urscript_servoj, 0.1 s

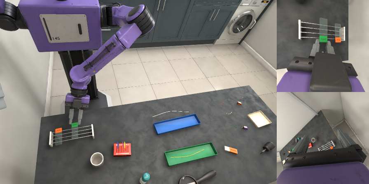R joints 167 22 22 106 -43 -39 -97, 594 -188 326, 68 7 -73, -32 -87 -38, 94. L joints 118 15 48 112 39 48 -76, 524 -11 49, 59 -26 -77, -16 -97 21, 25. Torso joints 733. Camera 901 92 716, -57 27 -78, 26 96 13
servoj([2.9159, 0.3793, 0.3877, 1.8475, -0.7477, -0.6785, -1.6965]) # right
rq_move(0) # right
servoj([2.0534, 0.2651, 0.8441, 1.9587, 0.6843, 0.8347, -1.3348]) # left
rq_move(188) # left
set_torso([0.733])

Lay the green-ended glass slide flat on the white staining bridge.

servoj([2.0442, 0.2637, 0.8420, 1.9542, 0.6748, 0.8340, -1.3299]) # left
rq_move(196) # left
